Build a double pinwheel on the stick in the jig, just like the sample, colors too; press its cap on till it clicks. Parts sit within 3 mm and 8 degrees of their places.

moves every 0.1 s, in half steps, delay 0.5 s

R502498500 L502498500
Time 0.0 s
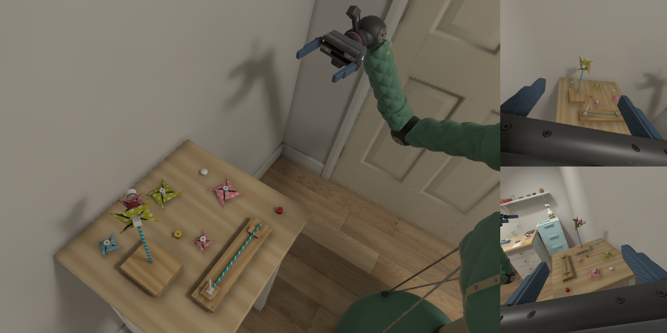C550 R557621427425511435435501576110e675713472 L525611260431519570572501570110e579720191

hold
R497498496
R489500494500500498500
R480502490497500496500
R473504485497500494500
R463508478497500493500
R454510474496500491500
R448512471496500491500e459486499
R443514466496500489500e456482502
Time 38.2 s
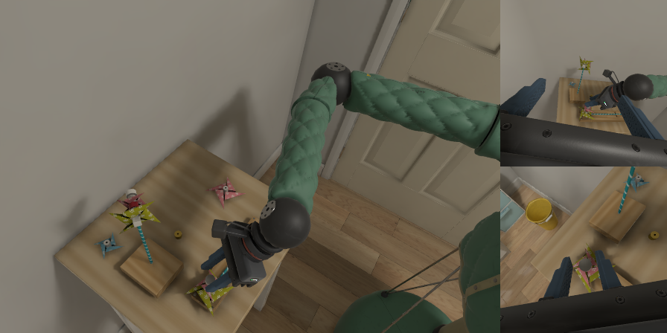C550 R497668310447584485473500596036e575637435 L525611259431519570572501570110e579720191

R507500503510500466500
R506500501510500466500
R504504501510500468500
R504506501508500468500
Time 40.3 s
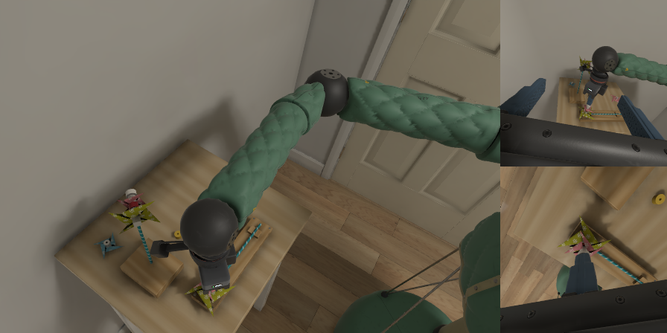C550 R499671310500600500473500596000e567631416 L525611259431519570572501570110e579720191

hold
R505510503
R507496503500500502510
R515476505498500509500
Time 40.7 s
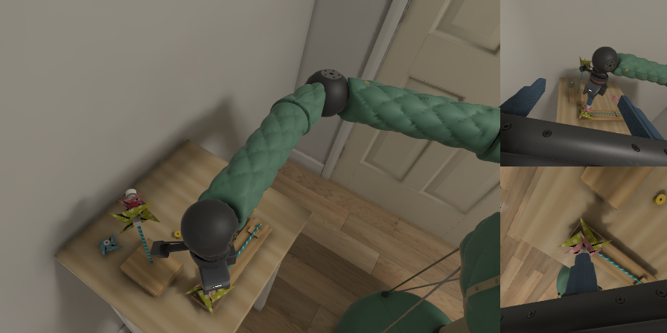C550 R499671310500600500473500596000e567631416 L525611259431519570572501570110e579720192

R524454508495500517530
R526446509493500526500
R526454507490500532529
R523464506490500534500
R521468506490500534519
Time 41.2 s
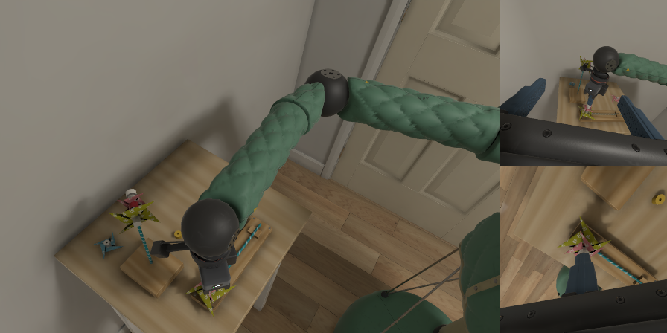C550 R500669311496600499473500596010e567630418 L524611259431519570572501570110e579720191

R523468506490500532500
R524470508491500528500
R520474507494500521500
R515480503495500515500
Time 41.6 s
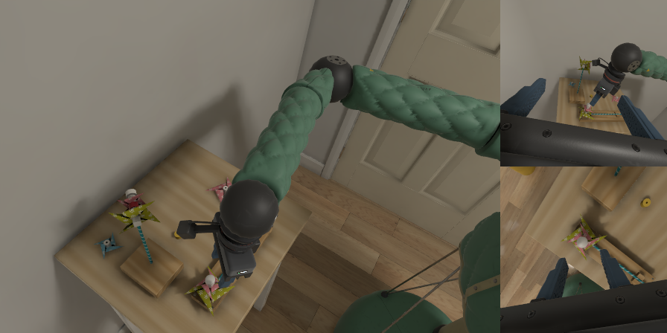C550 R505660312472596493473500596061e572627428 L525611259431519570572501570110e579720191

R511486502496500511500
R507490503
hold
hold
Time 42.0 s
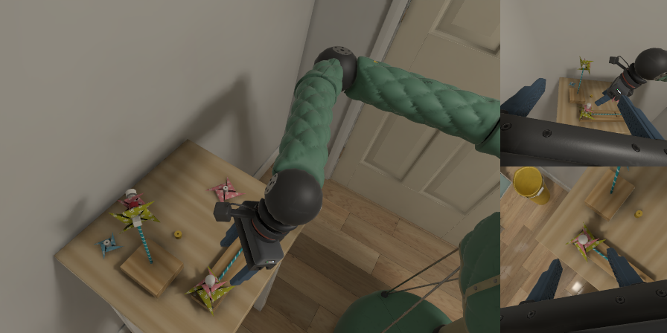C550 R509654313455588488473500596069e576626436 L525611259431519570572501570110e579720191

hold
hold
hold
hold
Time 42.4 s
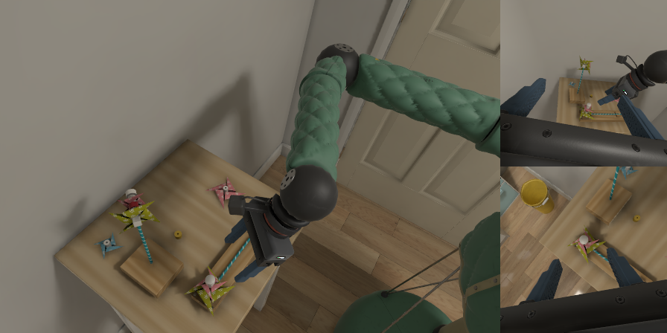C550 R510653314452587486473500596069e577626438 L525611259431519570572501570110e579720191

hold
hold
hold
hold
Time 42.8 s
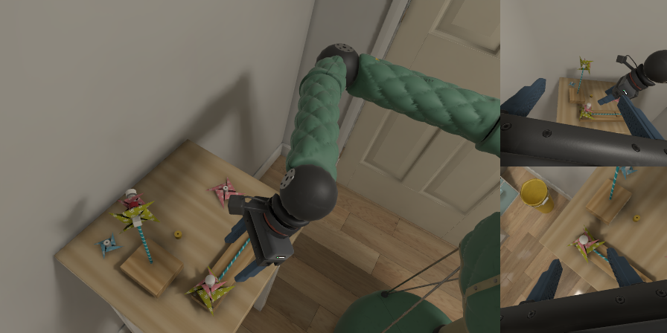C550 R510653314452587487473500596069e577626438 L525611259431519570572501570110e579720191

hold
hold
hold
hold
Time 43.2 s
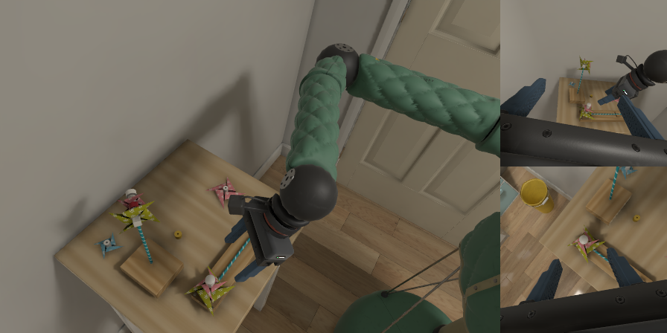C550 R510653314452587487473500596069e577626438 L525611259431519570572501570110e579720191

done
